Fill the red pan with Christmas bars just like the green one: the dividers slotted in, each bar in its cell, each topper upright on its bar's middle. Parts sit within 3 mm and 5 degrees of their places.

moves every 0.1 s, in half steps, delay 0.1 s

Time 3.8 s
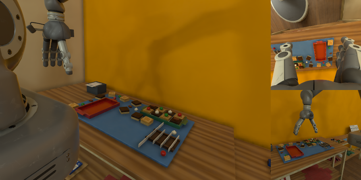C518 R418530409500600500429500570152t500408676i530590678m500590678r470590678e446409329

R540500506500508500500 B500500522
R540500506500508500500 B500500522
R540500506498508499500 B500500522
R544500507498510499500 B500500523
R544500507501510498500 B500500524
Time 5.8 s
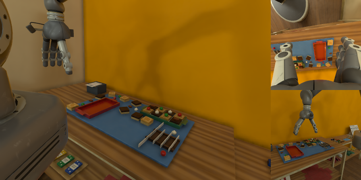C518 R418530409500600500429500570152t500408676i530590678m500590678r470590678e438408328

R549500507500510500500 B500500525
R548500509500510500500 B500500524
R546500508500510500500 B500500524
R547500506500510500500 B500500524
R547500506500510500500 B500500525
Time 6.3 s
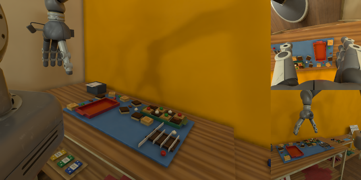C518 R418530409499600500429499570152t500408676i530590678m500590678r470590678e436408328

R546500508501510498500 B500500524
R544500507499510497500 B500500524
R547500506498510499500 B500500524
R546500508500508500500 B500500523
R546500508500510500500 B500500523
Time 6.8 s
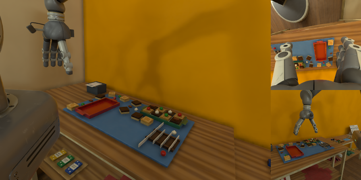C518 R418530409500600500429500571152t500408676i530590678m500590678r470590678e434408327

R544500507500510500500 B500500523
R543500506500508500500 B500500523
R543500506500510500500 B500500522
R543498506500510500500 B500500522
R544500507500508500500 B500500521
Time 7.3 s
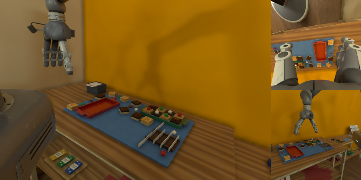C518 R419530409500600500430500571152t500408676i530590678m500590678r470590678e433408327

R543500506500508500500 B500500521
R540500506501510498500 B500500521
R540500506501510498500 B500500521
R538500505500508500500 B500500520
R540500506500508500500 B500500519
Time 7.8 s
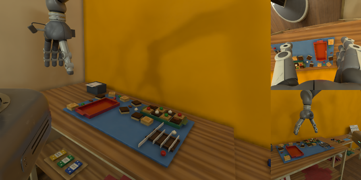C518 R419530409500600500430500571152t500408676i530590678m500590678r470590678e431408327

R540500506500508500500 B500500519
R536500504500508500500 B500500519
R536500504500508500500 B500500518
R536500504500506500500 B500500517
R536500504500506500500 B500500517
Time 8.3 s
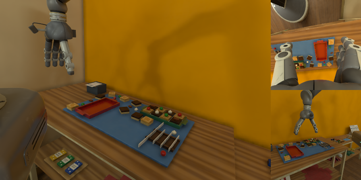C518 R420530409500600500430500571152t500408676i530590678m500590678r470590678e430408327

R532498504500508500500 B500500517
R530498503501508498500 B500500517
R532500504501506498500 B500500516
R532500504500506500500 B500500515
R529500505500506500500 B500500514
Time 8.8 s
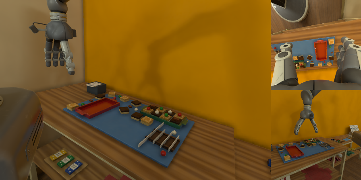C518 R421530409500600500430500572152t500408676i530590678m500590678r470590678e429408326

R529500505500506500500 B500500513
R528500504500506500500 B500500513
R526500503500506500500 B500500513
R524500502500506500500 B500500512
R524500502500506500500 B500500511
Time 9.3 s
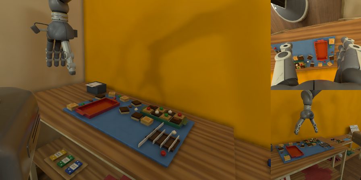C518 R421530410500600500431500572152t500408676i530590678m500590678r470590678e428408326

R524500502 B500500511
R521500503500504500500 B500500510
R520500505500504500500 B500500509
R520500505498504499500 B500500509
R520500502498504499500 B500500508
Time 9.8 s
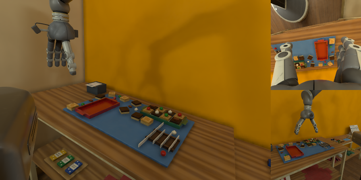C518 R422530410500600500431500572152t500408676i530590678m500590678r470590678e427408327

R516500500500504500500 B500500507
R515500502500504500500 B500500507
R513498501 B500500506
R511500501500502500500 B500500505
R511500501 B500500504
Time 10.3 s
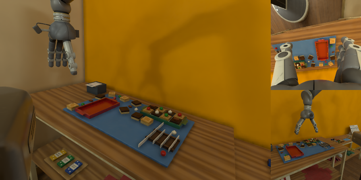C518 R423530410500600500431500573152t500408676i530590678m500590678r470590678e427408326

R511500501500504500500 B500500504
R509500500 B500500503
R506500501 B500500502
R506500501 B500500502
R506500501
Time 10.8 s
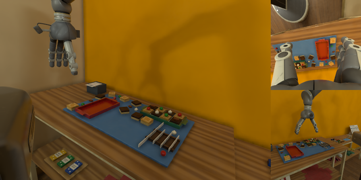C518 R424530410500600500432500573152t500408676i530590678m500590678r470590678e427408327

R486500497500498500500
R478500494500496500500 B501500498
R487500495 B501500496
R497500496 B502500494
R498500495500498500500 B502500492
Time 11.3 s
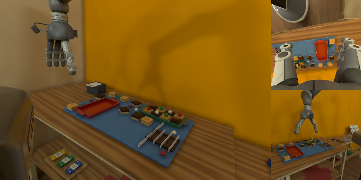C518 R422530409500600500431500572152t500408676i530590678m500590678r470590678e426408326

R494498494 B503500490
R489498491500498500500 B504500489
R487500490500496500500 B505500487
R485502489500496500500 B505500486
R482500487500496500500 B505500484
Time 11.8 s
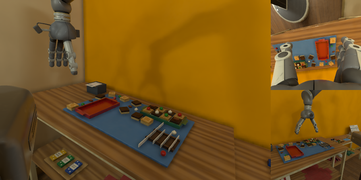C518 R424530410500600500432500574152t500408676i530590678m500590678r470590678e427407327

R480500486500494500500 B506500483
R478500486500494500500 B506500482
R477500485500494500500 B507500481
R473500483500492500500 B507500480
R471500482500492500500 B507500479
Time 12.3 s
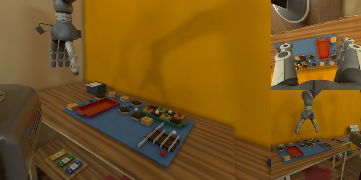C518 R426530410500600500433500574152t500408676i530590678m500590678r470590678e428406328

R471500482500492500500 B508500478
R470498481500492500500 B508500477
R467500481500492500500 B508500476
R467500481500492500500 B508500476
R465500480499490502500 B508500477
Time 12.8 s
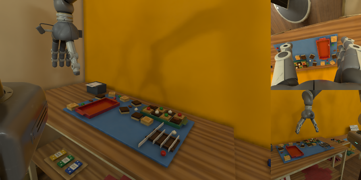C518 R427530410500600500434500575152t500408676i530590678m500590678r470590678e429405329

R462500481499490502500 B508500477
R465500480500492500500 B508500477
R465500480500492500500 B508500477
R465500480500490500500 B508500477
R467500481500490500500 B508500478
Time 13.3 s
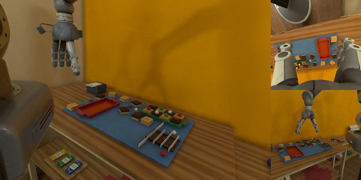C518 R426530410500600500434500575152t500408676i530590678m500590678r470590678e430403329

R466500483500492500500 B508500479
R466500483500492500500 B507500480
R468500484499492502500 B507500480
R470498483499492502500 B506500482
R471500486500492500500 B506500483
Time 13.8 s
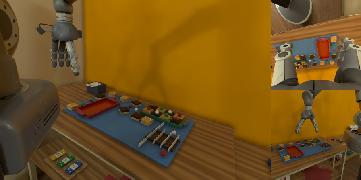C518 R426530410500600500434500575152t500408676i530590678m500590678r470590678e431402330

R471500486500492500500 B505500485
R475500488500494500500 B505500486
R478500490500494500500 B504500488
R480500491500494500500 B504500490
R482500492 B503500492
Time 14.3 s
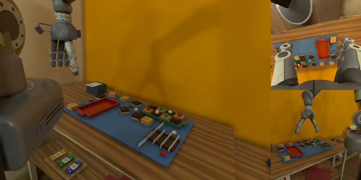C518 R425530410500600501432500574152t500408676i530590678m500590678r470590678e432402331

R483500493500496500500 B502500493
R487500495 B502500495
R490498497499498502500 B502500497
R491500500497498501500
R494500499500498500500
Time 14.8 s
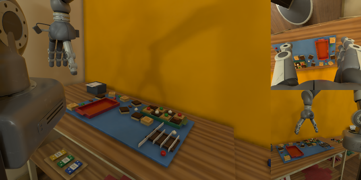C518 R423530410500600500432500573152t500408676i530590678m500590678r470590678e432402331

R495500497500498500500
R497500498
hold
hold
hold
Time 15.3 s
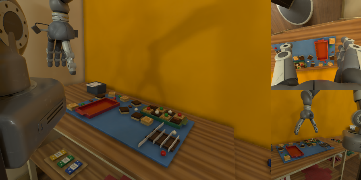C518 R422530410500600500431500572152t500408676i530590678m500590678r470590678e432402331

hold
R500506500e500506500
R500520500e500520500
R500532500e500534500
R500544500e499540502
R500552500e501542507
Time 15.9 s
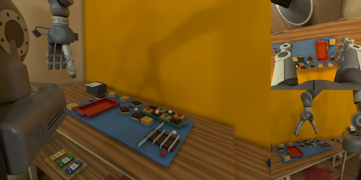C518 R422536410500600500431500572152t500408676i530590678m500590678r470590678e431408332

R500548500e500542504
R502542501e500540500
R500538500e501540498
R500538500e499540497
R500538500e499540497
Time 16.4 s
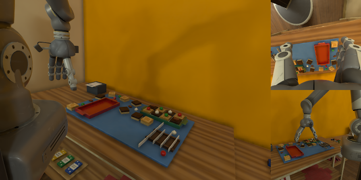C518 R422549410500600500431500572152t500408676i530590678m500590678r470590678e431420333

R500538500e501540498
R500540500e500540500
R500538500e500540500
R500532500e500538496
R500522500e500534491
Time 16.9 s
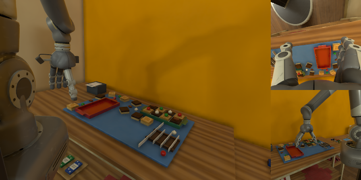C518 R422560410500600500431500572152t500408676i530590678m500590678r470590678e432431332

R500510500
hold
hold
hold
hold
